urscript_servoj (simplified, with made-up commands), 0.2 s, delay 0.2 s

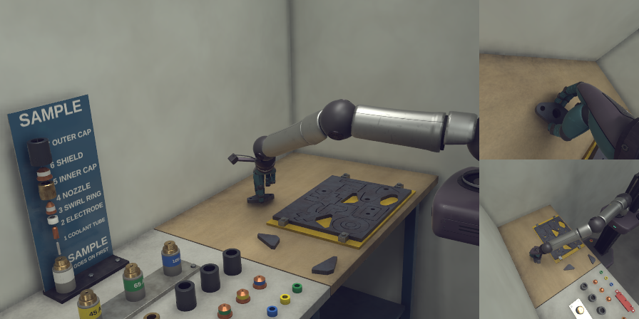R joints -12 86 -44 42 17 37 55, 790 -108 25, 1 -1 -100, 62 -78 1, 42, tips 15 17 125, 24 74 126, 5 74 125, -10 40 61, -21 40 55. Torso joints 788. Base. Camera -159 1220 723, 58 -75 -33, -80 -60 -6
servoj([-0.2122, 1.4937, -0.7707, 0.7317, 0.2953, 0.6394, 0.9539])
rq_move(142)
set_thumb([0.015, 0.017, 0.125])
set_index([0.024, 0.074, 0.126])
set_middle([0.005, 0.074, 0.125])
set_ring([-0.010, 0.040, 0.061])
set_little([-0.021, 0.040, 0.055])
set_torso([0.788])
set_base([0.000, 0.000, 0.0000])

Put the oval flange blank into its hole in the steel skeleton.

servoj([-0.1843, 1.2236, -0.5816, 1.1584, 0.2763, 0.3283, 0.5833])
rq_move(182)
set_thumb([0.017, 0.045, 0.117])
set_index([0.023, 0.059, 0.123])
set_middle([0.006, 0.059, 0.121])
set_ring([-0.010, 0.041, 0.057])
set_little([-0.021, 0.041, 0.052])
